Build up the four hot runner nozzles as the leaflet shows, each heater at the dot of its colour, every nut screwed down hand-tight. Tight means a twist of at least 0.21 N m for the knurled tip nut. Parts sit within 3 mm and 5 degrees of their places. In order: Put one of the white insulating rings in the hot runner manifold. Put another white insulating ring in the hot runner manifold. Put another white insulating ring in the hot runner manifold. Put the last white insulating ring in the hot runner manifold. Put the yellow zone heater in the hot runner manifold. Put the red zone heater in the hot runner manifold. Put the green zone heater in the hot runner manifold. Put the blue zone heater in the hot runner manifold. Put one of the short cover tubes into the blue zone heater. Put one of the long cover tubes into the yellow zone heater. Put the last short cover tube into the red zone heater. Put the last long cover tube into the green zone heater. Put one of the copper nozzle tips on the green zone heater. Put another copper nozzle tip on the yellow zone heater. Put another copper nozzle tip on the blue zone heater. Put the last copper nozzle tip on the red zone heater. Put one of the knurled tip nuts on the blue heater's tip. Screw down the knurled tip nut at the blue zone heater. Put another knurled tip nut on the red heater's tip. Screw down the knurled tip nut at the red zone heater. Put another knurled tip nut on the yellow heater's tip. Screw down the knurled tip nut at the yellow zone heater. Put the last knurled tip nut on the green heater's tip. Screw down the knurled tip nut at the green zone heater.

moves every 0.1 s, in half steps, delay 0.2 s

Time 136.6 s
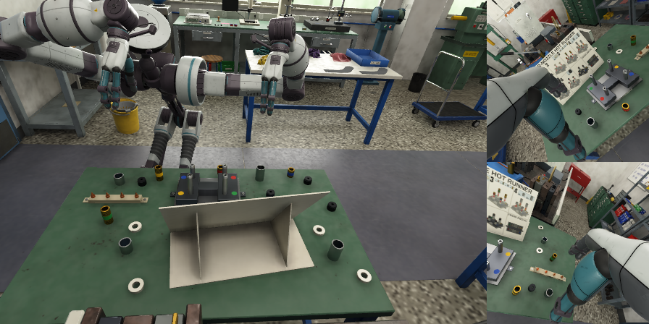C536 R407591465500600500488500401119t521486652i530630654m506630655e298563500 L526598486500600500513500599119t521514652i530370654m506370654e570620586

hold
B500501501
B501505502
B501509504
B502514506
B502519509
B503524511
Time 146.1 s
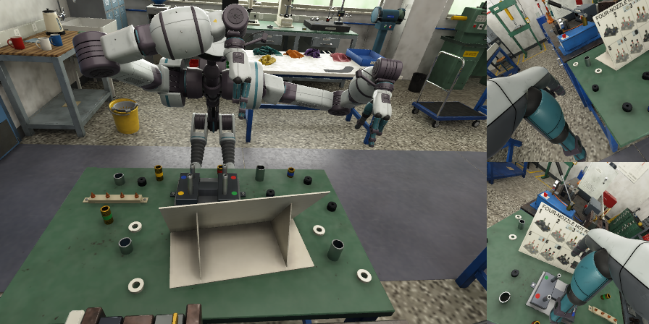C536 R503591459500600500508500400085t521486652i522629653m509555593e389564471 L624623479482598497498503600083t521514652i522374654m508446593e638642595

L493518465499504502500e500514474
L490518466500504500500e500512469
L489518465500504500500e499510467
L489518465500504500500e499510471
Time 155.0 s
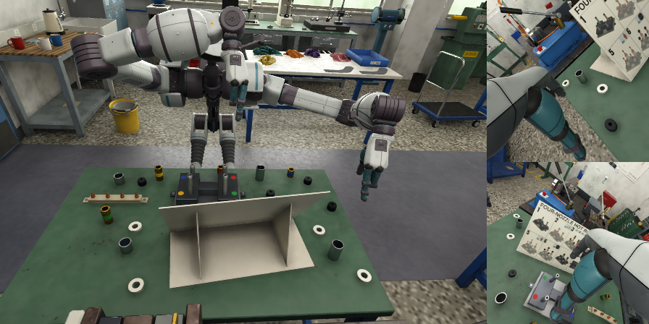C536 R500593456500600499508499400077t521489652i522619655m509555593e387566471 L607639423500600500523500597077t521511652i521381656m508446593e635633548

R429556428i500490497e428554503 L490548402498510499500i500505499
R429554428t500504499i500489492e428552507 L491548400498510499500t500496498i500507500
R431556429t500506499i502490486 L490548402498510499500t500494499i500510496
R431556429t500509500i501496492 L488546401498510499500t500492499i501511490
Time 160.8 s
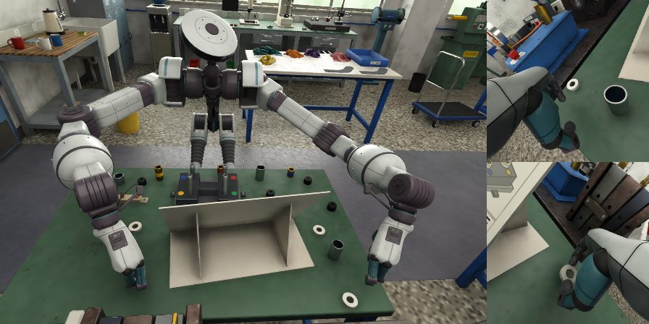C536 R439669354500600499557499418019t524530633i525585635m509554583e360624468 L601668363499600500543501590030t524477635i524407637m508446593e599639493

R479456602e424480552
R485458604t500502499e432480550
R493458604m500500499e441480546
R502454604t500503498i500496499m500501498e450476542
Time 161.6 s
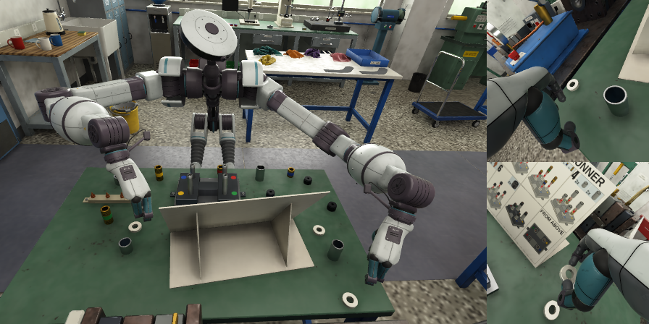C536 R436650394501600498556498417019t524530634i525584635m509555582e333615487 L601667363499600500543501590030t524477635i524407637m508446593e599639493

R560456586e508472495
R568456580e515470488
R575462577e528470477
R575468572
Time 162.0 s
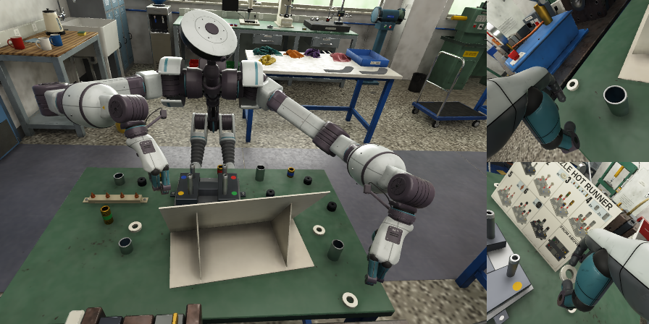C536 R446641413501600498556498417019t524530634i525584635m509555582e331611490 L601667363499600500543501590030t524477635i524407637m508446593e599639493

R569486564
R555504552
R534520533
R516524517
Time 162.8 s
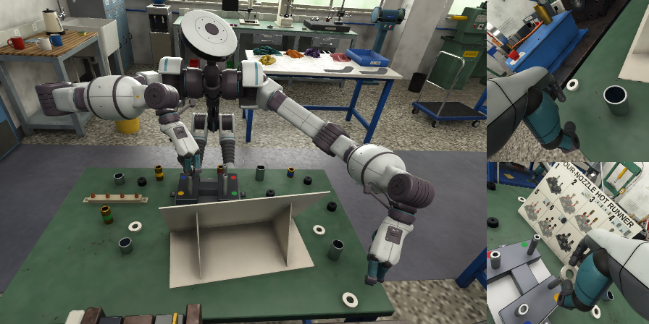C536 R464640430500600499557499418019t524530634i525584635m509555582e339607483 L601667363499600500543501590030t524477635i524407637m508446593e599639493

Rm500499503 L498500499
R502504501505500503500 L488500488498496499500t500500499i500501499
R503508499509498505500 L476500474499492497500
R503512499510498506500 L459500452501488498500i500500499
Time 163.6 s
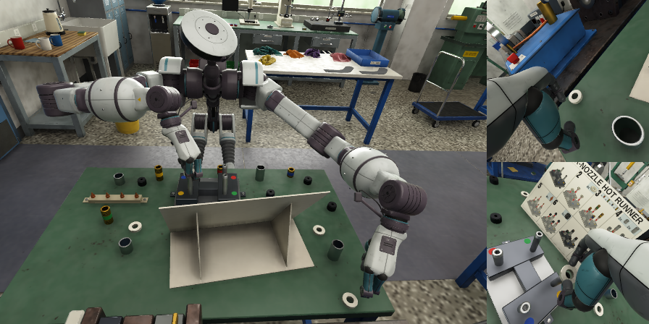C536 R464643430496600506557507418019t524530634i525585636m509554585e341606481 L592667353499600500534501594030t524477634i524407636m508446593e591636486

R500550500 L474498470498492499500
R500562500 L491500485
R500564500 L497500493498498499500
R500562500e500522500
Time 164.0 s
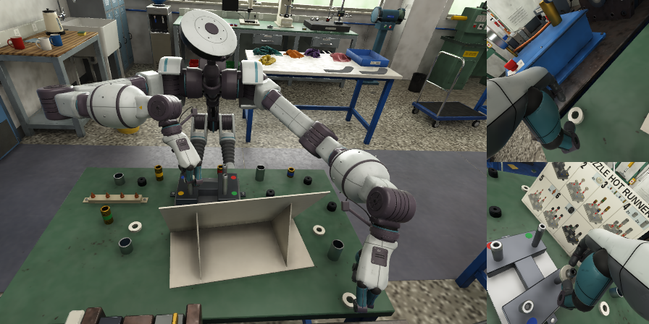C536 R464651430496600506557507418019t524530634i525584636m509554585e341609481 L585667345500600500527500596030t524477634i524407636m508446593e581632479

R504564505
R503542502
R502526504i501497499
R502514504m500501500
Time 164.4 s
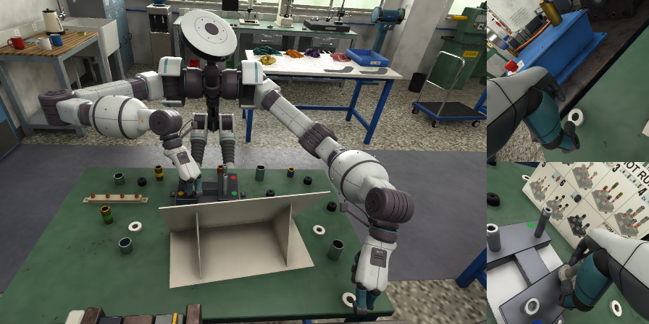C536 R464662429497600506557507418018t524530634i525584636m509554584e340615481 L584667344500600499527501596030t524477634i524407636m508446593e581633479

Rt500503499i501496499m500500499
Rm500500498
hold
Rm500500498
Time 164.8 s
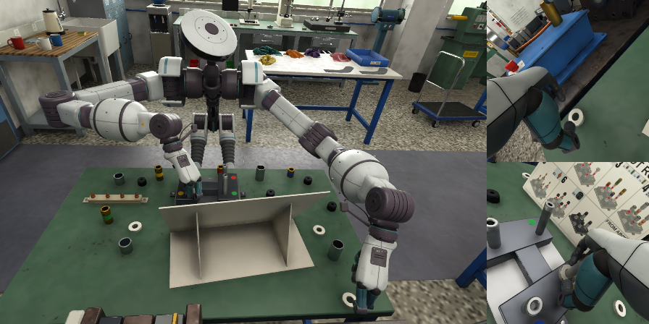C536 R464664429497600506557507418018t524531633i526584636m508555583e339617481 L584667345500600499527501596030t524477634i524407636m508446593e581632479

hold
Rt500501499i500498499m500500499 L500508500
R502504504499498502500t501500500i500499500m500500501 L500522500
Rt500499500i500501500 L500538500501500503500
L500544500
R503502502499498502500t500498500i500501500 L500538500e502514504
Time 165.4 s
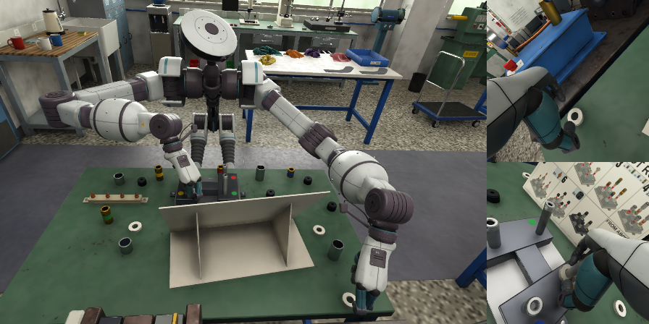C536 R464665429497600507557507418019t524531633i526584635m508555582e340617481 L584669345500600499527501596030t524477634i524407636m508446593e581634479

Rt500498500i500502500 L500528500e504508505
R502494504t500494501i499506500 L502518501
R502478504499502502500t499492503i498511501m500500503
R503450502t499495502i498508502m501500504
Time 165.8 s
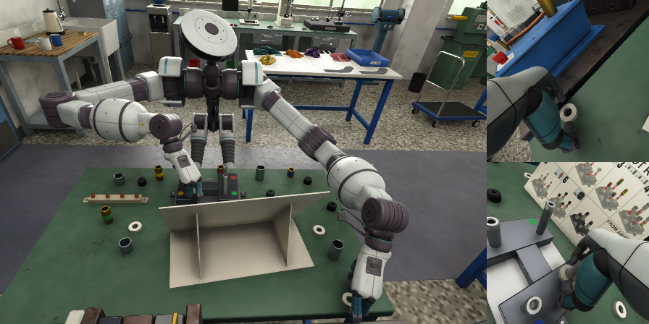C536 R464665429497600507558507419021t524529633i526585635m508555583e340617481 L584676344499600499527501596030t524477634i524407636m508446593e581636480

R503418502i499503501m501500505e507458497
R503402502m501500506e509452496
R502398504m500500507e508452498 Li500500501
R493416496497498501500i500499500m500499507e506462501
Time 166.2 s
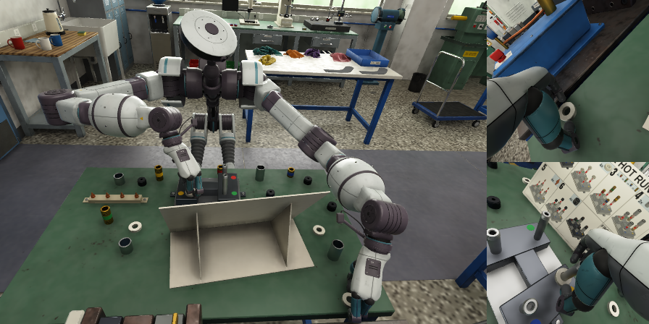C536 R464657429497600507557508418033t524522635i524595637m509556588e340613481 L584677345499600499527501596030t524477634i524407635m508446593e581637480

R480444483497494501500m499499502e492478509
R461482469498490499500m500499499e477502519
R442512453498488499500e465522526
R429538444498486499500e457536532
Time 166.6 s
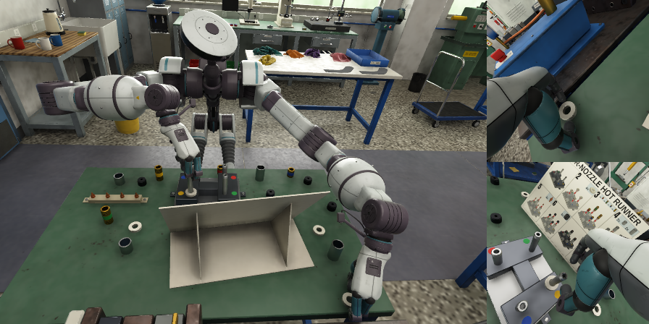C536 R462640429496600505559506419031t523522635i524594637m509555596e340605482 L585677345499600499527501596030t524477634i524407636m508446593e581637480

R425554442498482496500m500500499e457538535 Li500500499
R428560442498482496500
R426562441497482498500
R427564443497482498500
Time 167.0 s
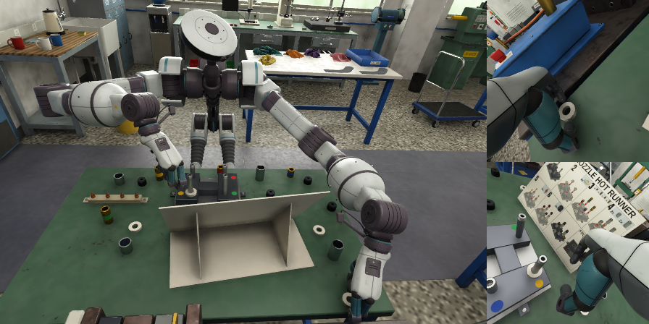C536 R449645418497600503567505426031t523522635i524593637m509554593e333611487 L584677345499600499527501596030t524477634i524407636m508446593e581637480

R427564443496482495500
R432558446496484495500
R441552452497486498500e486524515
R453540462498490499500
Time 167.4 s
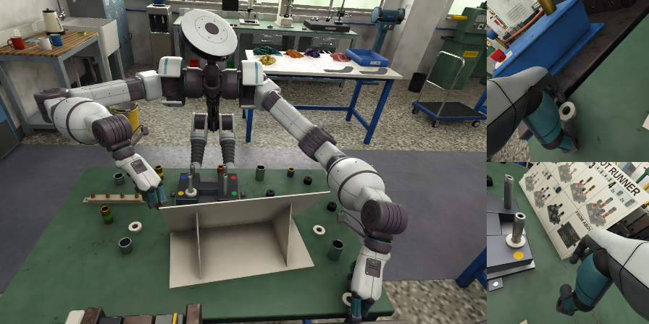C536 R435658407499600501576502435031t523522635i524593637m509554593e327620493 L584677345499600499527501596030t524477634i524407635m508446593e581637480

R467528473498494499500
R482514484498496499500
hold
R498502499
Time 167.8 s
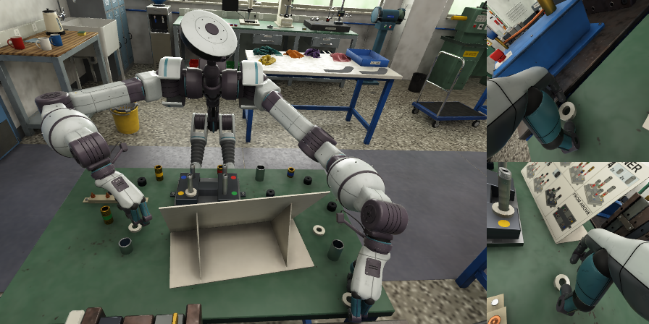C536 R425667398500600500581500441031t523522635i524593637m509554593e326624495 L584677345499600499527501596030t524477634i524407635m508446593e581637480

hold
hold
Lt500496500i500504500
Lt500495500i500505500
hold
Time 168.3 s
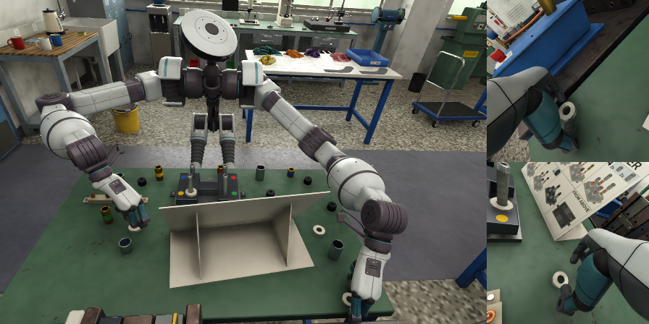C536 R424668397500600499581499442031t523522635i524593637m509554593e325624495 L584677345499600499527501596030t524477634i524407635m508446593e581637480

Li501505500
Lt500497499i501505500
Lt500497499i501505500
Lt500501500i500501500
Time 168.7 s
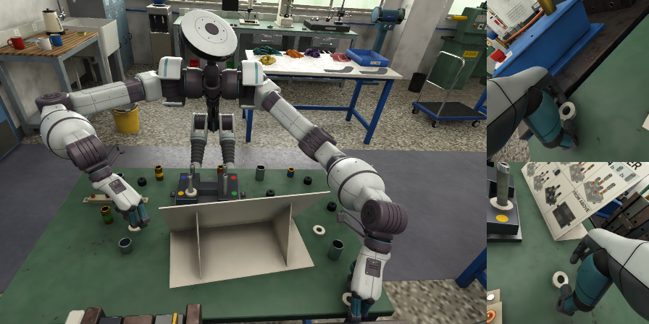C536 R424667397500600499581499442031t523522635i524593637m509554593e325624495 L584677345499600499527501596022t524472634i525413635m508446593e581637480

Lt501499499i500502499m500500498
Lt501498499i500503498m500501496
Lt501496499i501504499
L500496500m500500496
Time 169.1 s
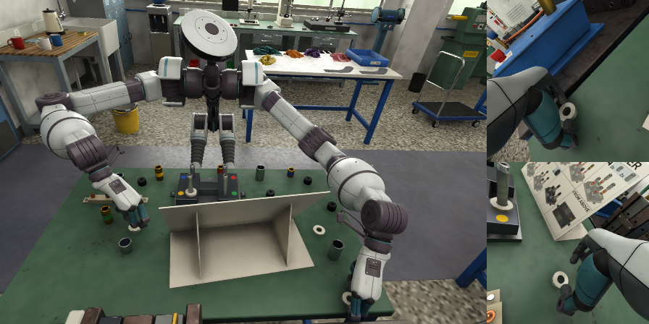C536 R424667397500600499581499442031t523522635i524593637m509554593e325624495 L584677345499600499527501596021t524472633i525415635m508446593e581637480

L500486500t500497499m500500496
L504478500i500504499m500500496
L512474500m500500496
L517462506
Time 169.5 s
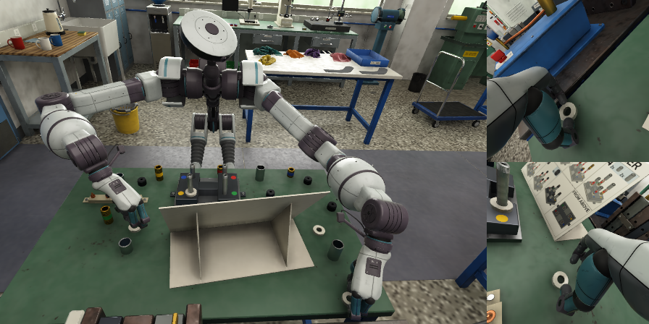C536 R424668397500600499581499442031t523522635i524593637m509554593e325624495 L584676345499600499527501596018t525470633i526416635m508446587e581637480

L520440513m500500497
L516424531500502500500m500499497
L506424560500504500500
L495438584e591520570
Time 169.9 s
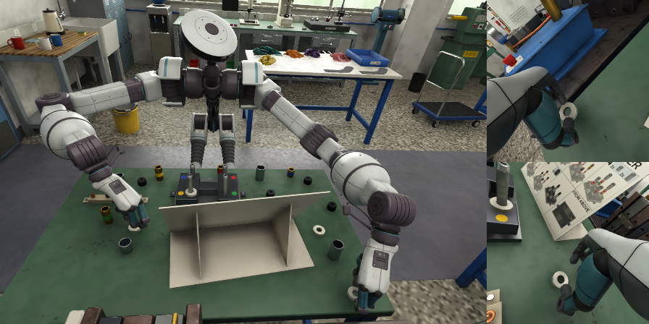C536 R424668397500600499581499442031t523522635i524593637m509554593e325624495 L587668346499600499527501596018t525470633i525416635m509446583e583633480

L492452601502504501500
L490464609502504501500
L487476612502504501500
L489484613503504502500
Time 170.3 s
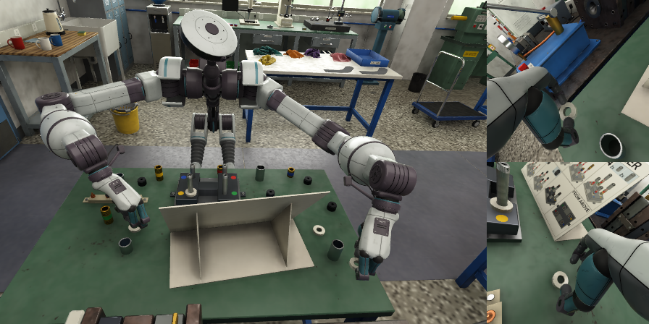C536 R424667397500600499581499442031t523522635i524593637m509554593e325624495 L587655361500600498529501596018t525469633i525416635m509445581e599636493

L488486615e569510587
L488488615502504504500e565504589
L486488614502504504500e559502588
L482488613503504502500e551500585
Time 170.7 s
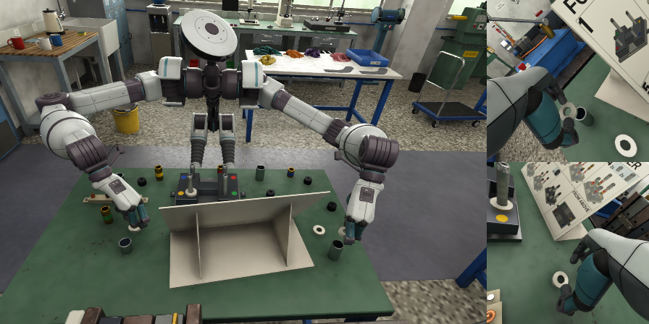C536 R424668397500600499581499442031t523522635i524593637m509554593e325624495 L585651384501600498531501595018t525469633i525416635m509445581e615640510

L472488610503504502500e545494579
L459486604503504502500e538492572
L446486599503504502500e531490561
L429484588503506502500e520488543
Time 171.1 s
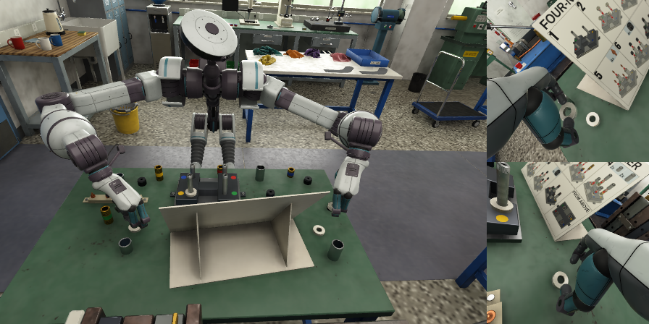C536 R424667397500600499581499442031t523522635i524593637m509554593e325624495 L581648407501600498533502594018t525469633i525416635m509445581e626640528

L414484574
R500500500 L403486555503504502500
L394488538502504501500
L389486523502504501500
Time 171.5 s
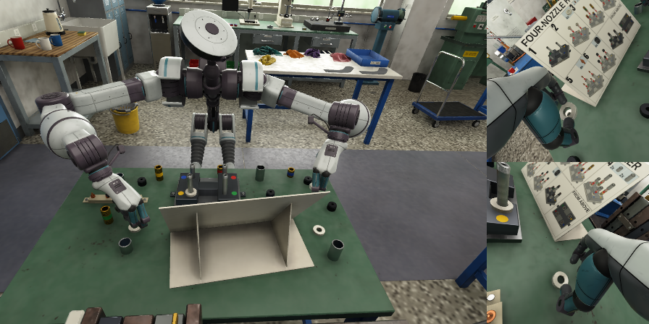C536 R424667397500600499581499442031t523522635i524593637m509554593e325624495 L568645425500600498536501593018t525469633i525416635m509445581e631638538

L384486513502504501500
L384486506502504501500e462504425
L384488501502504501500
L387486501502504501500
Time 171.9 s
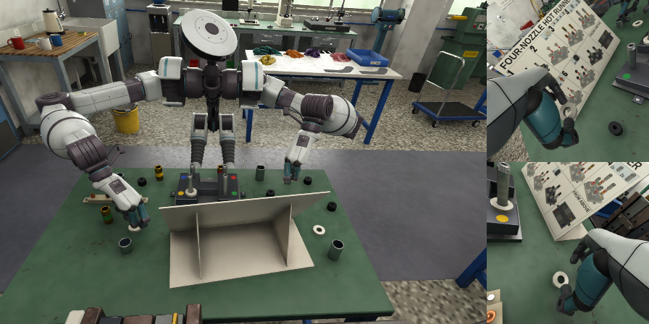C536 R424667398500600499581499442031t523522635i524593637m509554593e325624495 L546642431500600499538501593018t525469633i525416635m509445581e627640529

L385488500502504501500t499498499
L385488500500504500500
L385488500499504502500e438496422
L393492502499504502500
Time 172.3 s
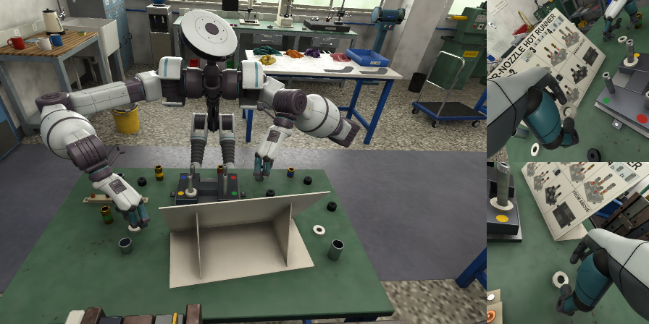C536 R424667398500600499581499442031t523522635i524593637m509554593e326624495 L523640432500600500540500592018t525469634i525416635m509445581e616641512

L406498501
L426508502500502500500
L449512499500502500500
L472512499
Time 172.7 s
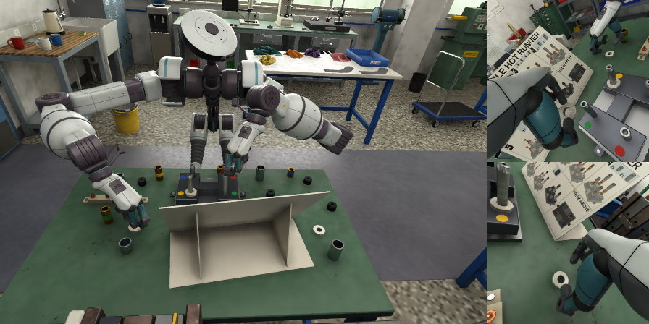C536 R424667398500600499581499442031t523522635i524593637m509554593e325624495 L501638432499600500542500591018t524469634i525416635m509445581e604640498

hold
L499502502
hold
hold
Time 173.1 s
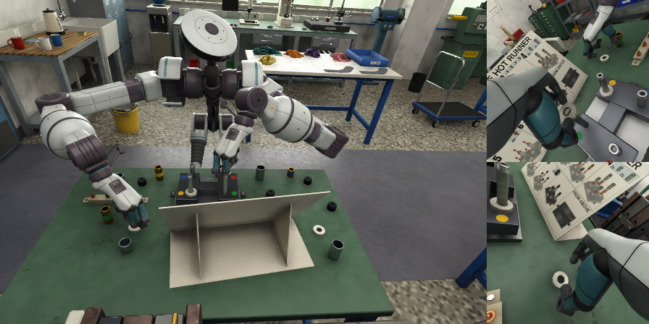C536 R424668397500600499581499442031t523522635i524593637m509554593e325624495 L494640432500600500543500590018t524469634i525416635m509445581e599641494

R499514502 L500504500504500498500
R498528503 L502508501508502495500
R499540502 L500512500510502495500
R498540499 L500516500509500496500
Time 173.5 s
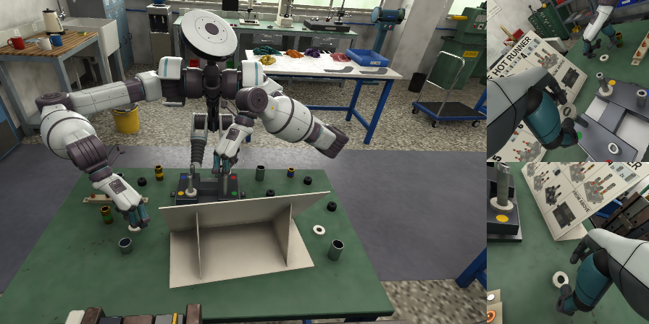C536 R424668398500600499581499442031t523522635i524593637m509554593e325625495 L494641432500600501543499590018t524469634i525416635m509445581e599641493

R500532500 L500520500
R500524500 L502524501
L502536501
L500550500e509520515
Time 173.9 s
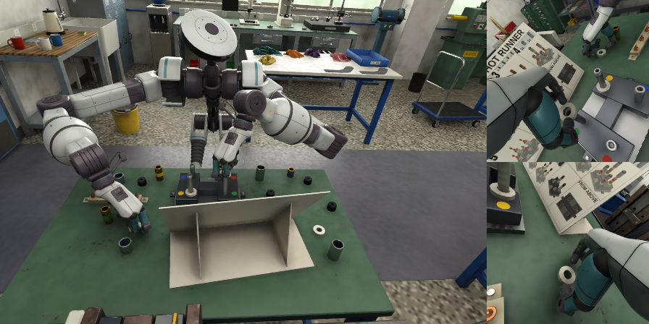C536 R423676398500600499581499442031t523522635i524593637m509554593e325628496 L494644432503600507543493590018t524469634i525416635m509445581e597642492

L501562498
R500502500 L501564498
L500560500
L500552500
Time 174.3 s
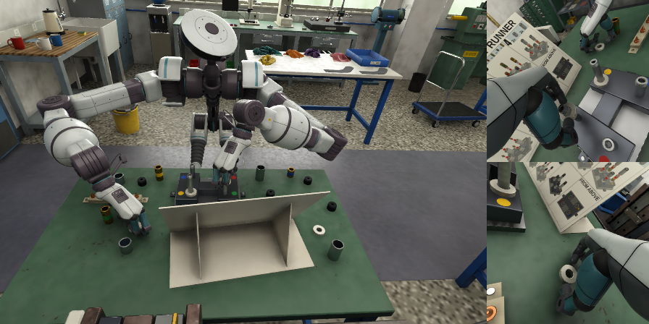C536 R423677398500600499581499442031t523522635i524593637m509554593e325628496 L495653432503600507543493590018t524469634i525416635m509445581e599646495

L500538500t500500499i501503499m500500501
L500526500m500500502
L500514500
Lt499499499m500500502
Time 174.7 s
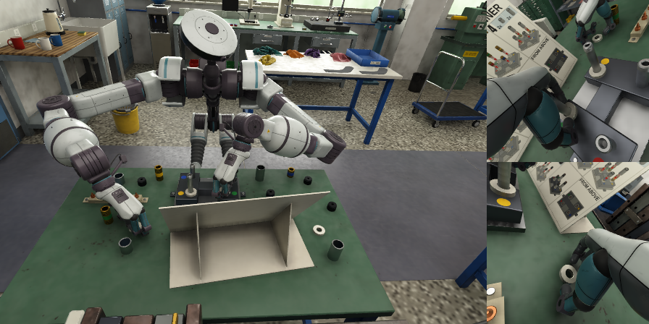C536 R423677398501600499581499442031t523522635i524593636m509554593e325628496 L495663432502600507543493590018t524469634i526416635m508445581e600652498

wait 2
Rt501504498i501497499 Lt500499500i500502499m500500499
Rt501505498i501495499 Lt501500500i500501500
R500502500 Lt500501500i500499500
Ri500496499
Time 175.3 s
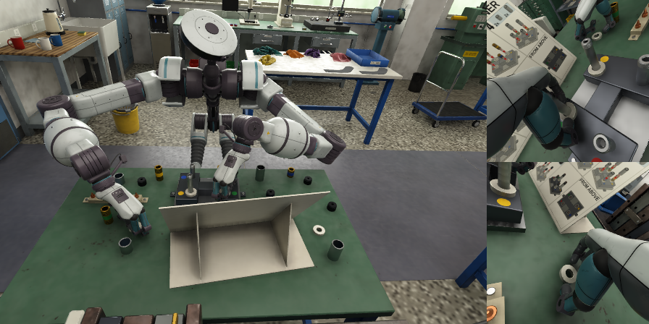C536 R423677398500600499581499442030t523523635i524593636m509554593e325628496 L495665432502600507543493590019t524470633i526416635m508445583e600652499

Ri500495500 Lt500502500i500499500
Rt500502500i501495500 Lt500502500i500498500
Rt500504500i501495500 Lt500506501i499494500m500500501
Rt500504500i500499500 Lt499508505i498489502m500500503
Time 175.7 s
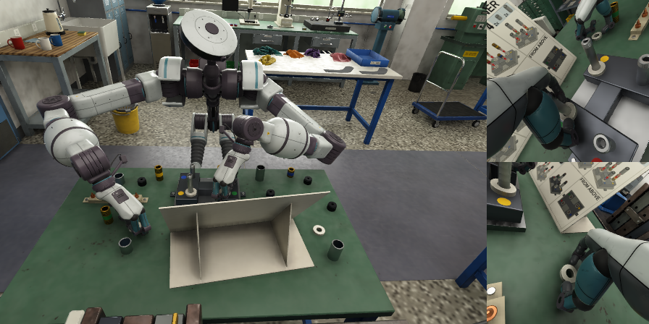C536 R423677398500600499581499442023t524527633i525587635m509554593e325628496 L495665432502600507543493590020t524471633i526415635m508445582e600652499

Rt500501499i500498499m500500499 Lt500505503i498489502m500500504
Rt500502498i500497498m500500496 Lt500501500i498491502m500500505
R501496498 Li498493502m500500506
R501488498t500503499i500496499m500500496 Lt500499499m500500508
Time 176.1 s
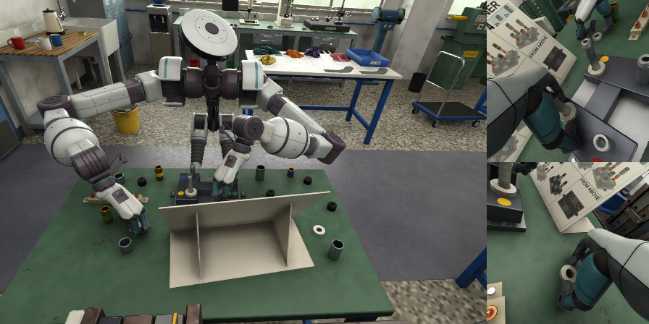C536 R423677398500600499581499442020t524529634i525585636m509554593e325628496 L495665432502600506543493590031t523478636i525408635m508445585e600652499

R500480500m500500496 L501506498501498498500i499496502m500499508
R501474503m500500496e497482501 Li499496502m500500506
R504464512500502500500i501496499m500500496 Li499497503m500501500
R512450526500504500500 L501506498503498499500m500501497
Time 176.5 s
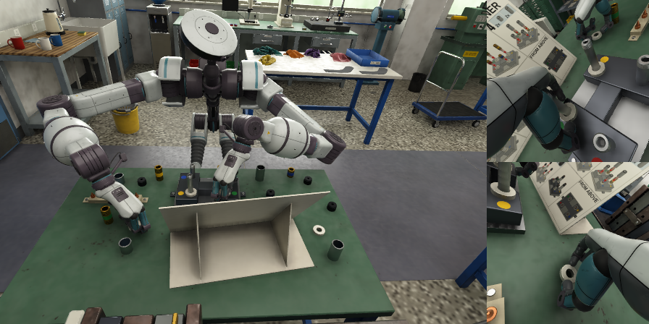C536 R424675398500600499581499442019t524530633i525584635m509554588e325628496 L495665432502600506543494590032t524477635i524405636m508445594e601652499

R520442548502504501500m500500496 L500496500
R528442569502506501500 L500480500501502498500
R533446584500506500500 L501450498e495468485
R535452592501506498500 L500416500i500502499e491452476
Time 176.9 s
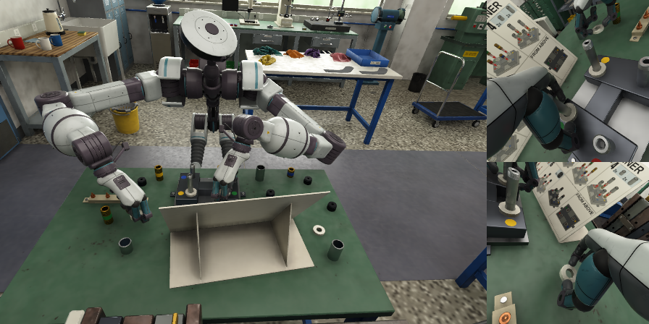C536 R426666403500600499580499440019t524530633i526584635m509554583e323623497 L495664432502600506542493591031t524477635i524405637m508446593e600652498

R536456595501506498500 L499398502i501504498e489444472
R540460595502506501500 L502400501e486448473
R545460591502506501500 L517418499e500456488
R550460587503506499500 L545444499i500501500
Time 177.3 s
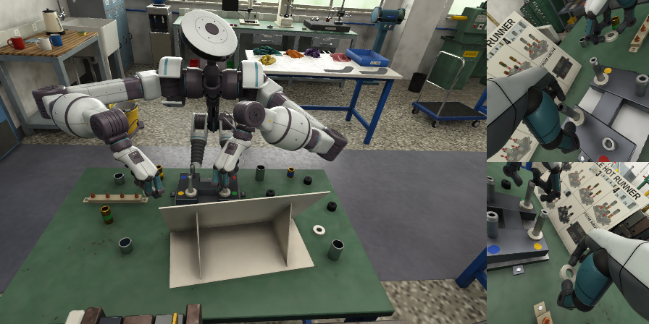C536 R433656421500600499577499437019t524530633i526584635m509554581e319619502 L495650432503600506543493590031t524477635i524404638m508446593e599644494

R556458584503506499500e509472489 L576476502499500502500
R564456579500506500500 L599498502
R570458566500506500500 L613516504
R576464549 L616526503499500502500
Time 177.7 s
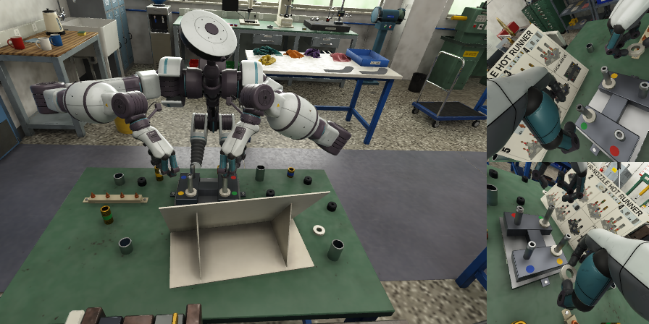C536 R442648439500600499574499433019t524530633i526584635m509554581e319615503 L502638432503600506543494590030t524477635i524406637m508446593e603638496

R570482531502504501500e549476448 L614532502497500501500e569508594
R557508521502504501500e541486457 L614532502e564502594
R538526514 L613532504e558498592
R517530506501502498500 L613532504497500501500
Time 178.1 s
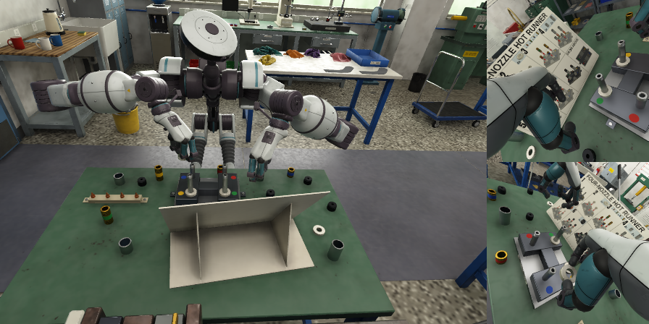C536 R457641450500600499572499430019t524530633i526584635m509554581e327609494 L525642433502600504543495590030t524477635i524407637m508446593e617641513

R504524500 L612532501
L612534501
L613534496499498502500
L611536491497498501500
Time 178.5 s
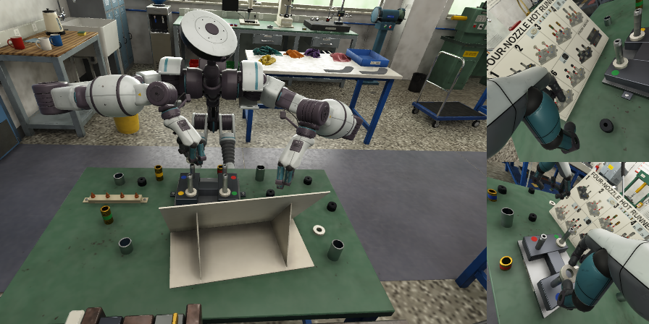C536 R462646452500600499570499429019t524530633i526584635m509554581e330610490 L548648433501600503544497590030t524477635i524407637m508446593e628641532

L605540478497500501500
L594544462e507502523
R500502500 L568544439497500501500e495510490
L534542418
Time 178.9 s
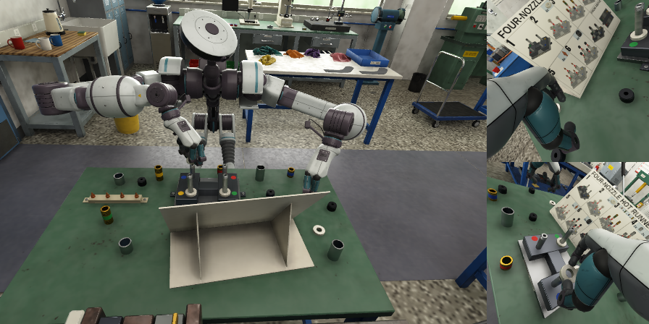C536 R462646452501600499571499429019t524530633i526584635m509554581e330611490 L571656431500600501543499590030t524477635i524407637m508446593e634640546

L502538409
L483530410498500499500
L479520428
L482514449
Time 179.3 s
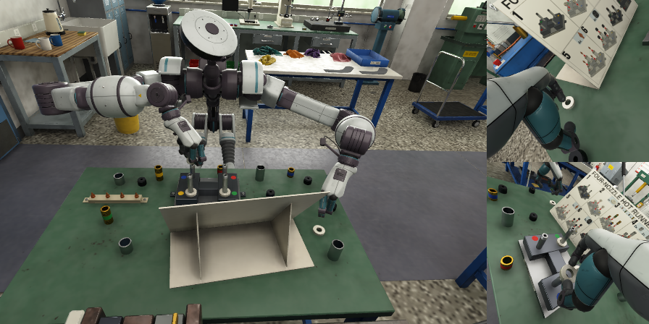C536 R462646452500600499570499429019t524530633i526584635m509554581e330611490 L580664416499600501543500590030t524477635i524407637m508446593e630644539

L487506471
L492502486
hold
L500500500497500501500
